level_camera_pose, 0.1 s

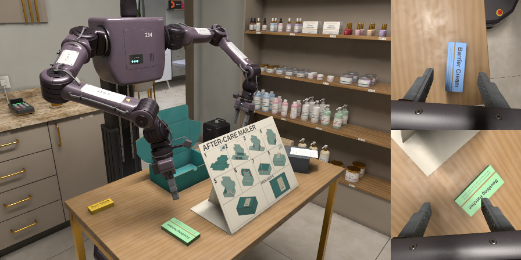R -70 548 868, 27 95 -16, 13 -20 -97, 76. L 236 554 1547, -25 95 -16, -54 0 84, 67. Base. Camera 1454, 0 36 93, 100 0 0
R482637467527595484513480403076 L559638637475595484446500584067 B500500500

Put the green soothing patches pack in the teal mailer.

R484637462525595482486485402080 L559638637476596484446500584067
